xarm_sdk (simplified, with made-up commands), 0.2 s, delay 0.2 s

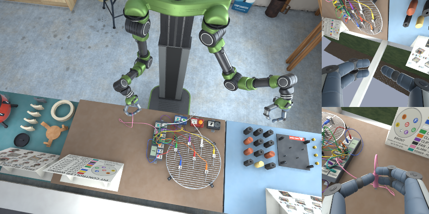R 499 -223 1054, 71 9 -70, 32 -92 21, 3, tips 0 -10 125, 12 9 129, -12 11 130. L 506 608 1289, 71 -43 -55, 26 90 -36, 22, tips 0 20 129, 12 -19 131, -12 -19 130. Base. Camera 998 55 2389, -40 -6 -91, -14 99 0
right.set_servo_cartesian([499.0, -223.2, 1054.1, 163.4, -43.0, 30.5])
right.set_gripper_position(20)
right.move_thumb(0.0, -10.0, 125.4)
right.move_index(11.5, 9.0, 129.3)
right.move_middle(-11.5, 11.1, 130.0)
left.set_servo_cartesian([506.0, 608.2, 1289.2, -147.0, 48.8, -170.2])
left.set_gripper_position(149)
left.move_thumb(0.0, 20.1, 129.2)
left.move_index(11.5, -19.1, 130.8)
left.move_middle(-11.5, -19.1, 130.3)
base.move(0.0, 0.0, 0.0)

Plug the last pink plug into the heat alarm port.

right.set_servo_cartesian([479.2, -121.0, 1148.9, 143.9, -64.7, 64.0])
right.set_gripper_position(0)
right.move_thumb(0.0, -2.2, 121.2)
right.move_index(11.5, 1.2, 124.7)
right.move_middle(-11.5, 1.4, 124.4)
left.set_servo_cartesian([505.8, 608.5, 1289.1, -146.9, 48.8, -170.1])
left.move_thumb(0.0, 20.1, 129.3)
left.move_index(11.5, -19.7, 130.4)
base.move(-0.1, 0.1, 0.0)
